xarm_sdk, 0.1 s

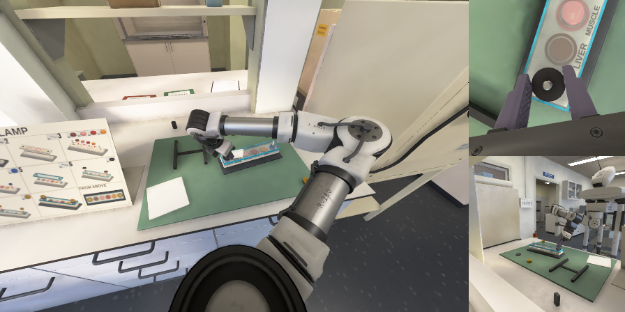R 694 54 74, 38 -28 -88, -60 -80 0, 34. Base. Head 3 46. Camera 251 4 518, 70 3 -71, 5 -100 0
arm.set_servo_cartesian([694.5, 54.1, 73.9, -179.8, -27.9, -36.6])
arm.set_gripper_position(263)
base.move(0.0, 0.0, 0.0)
head.move(2.7, 45.6)

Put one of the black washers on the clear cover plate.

arm.set_servo_cartesian([694.4, 54.2, 73.2, -179.7, -27.8, -36.7])
arm.set_gripper_position(348)
base.move(-0.1, -0.2, 0.0)
head.move(2.9, 45.5)
